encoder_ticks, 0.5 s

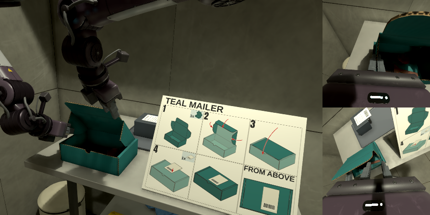R joints 100 40 -108 129 -74 -35 23, 456 -125 235, 54 0 -84, -36 -90 -24, 30. L joints 87 16 -140 106 -23 -75 -20, 512 81 105, 87 1 -50, 1 -100 1, 2. Torso joints 841. Base. Camera -56 -432 454, 91 28 -32, 31 -95 7
3182,2501,817,3513,1203,1652,2305,30,3038,2234,460,3253,1792,1199,1818,2,841,0,0,2048

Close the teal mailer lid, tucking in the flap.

3260,2448,816,3406,1253,1839,2477,50,3039,2236,462,3254,1791,1203,1819,0,840,0,0,2048
